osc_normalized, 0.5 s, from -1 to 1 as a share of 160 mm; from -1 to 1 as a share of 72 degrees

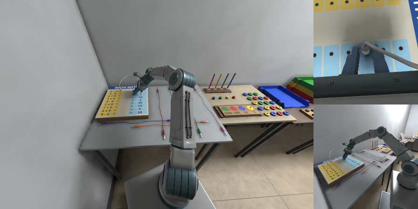R 720 12 66, 23 62 -75, 94 -33 2, 23. Base. Head -23 43. Camera 0 117 587, 67 -29 -68, -39 -92 0

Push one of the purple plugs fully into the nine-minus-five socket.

[-0.074, -0.196, 0.234, -0.011, 0.027, -0.014, 0.59, 0.000, 0.000, 0.000, 0.000, 0.000]
